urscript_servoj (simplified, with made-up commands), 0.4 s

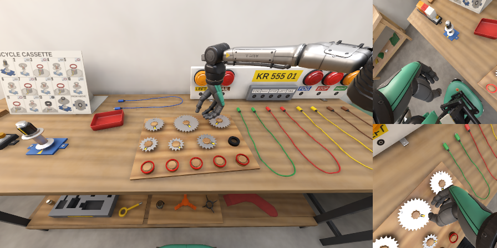R joints 118 22 -113 72 -69 84 -57, 581 -64 967, -13 56 -82, 17 -80 -57, 21, tips 15 28 124, 21 64 126, 4 65 125, -12 65 122, -28 67 109. L joints 49 118 10 133 132 -115 121, 236 296 1166, -5 -38 -92, -13 -92 38, 21, tips 15 -29 125, 21 -65 125, 4 -65 125, -12 -65 122, -27 -67 109. Torso joints 220. Base. Head 0 33. Camera 156 0 1277, 75 0 -67, 0 -100 0
right: servoj([2.0681, 0.3758, -1.9661, 1.2485, -1.2048, 1.4600, -0.9976])
right: rq_move(199)
right: set_thumb([0.015, 0.028, 0.124])
right: set_index([0.021, 0.064, 0.126])
right: set_middle([0.004, 0.065, 0.125])
right: set_ring([-0.012, 0.065, 0.122])
right: set_little([-0.028, 0.067, 0.109])
left: servoj([0.8477, 2.0668, 0.1760, 2.3217, 2.2956, -2.0131, 2.1132])
left: rq_move(199)
left: set_thumb([0.015, -0.029, 0.125])
left: set_index([0.021, -0.065, 0.125])
left: set_middle([0.004, -0.065, 0.125])
left: set_ring([-0.012, -0.065, 0.122])
left: set_little([-0.027, -0.067, 0.109])
set_torso([0.220])
set_base([0.000, 0.000, 0.0000])
set_head([0.0014, 0.5745])

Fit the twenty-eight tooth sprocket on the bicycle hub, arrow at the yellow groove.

right: servoj([2.0716, 0.3765, -1.9649, 1.2493, -1.2041, 1.4621, -0.9975])
right: rq_move(198)
right: set_thumb([0.015, 0.029, 0.124])
right: set_little([-0.027, 0.068, 0.109])
left: servoj([0.9066, 2.1140, -0.0458, 2.3626, 2.2156, -1.8700, 2.0310])
left: rq_move(198)
left: set_index([0.021, -0.064, 0.125])
left: set_middle([0.004, -0.065, 0.124])
set_torso([0.219])
set_base([0.000, 0.000, -0.0001])
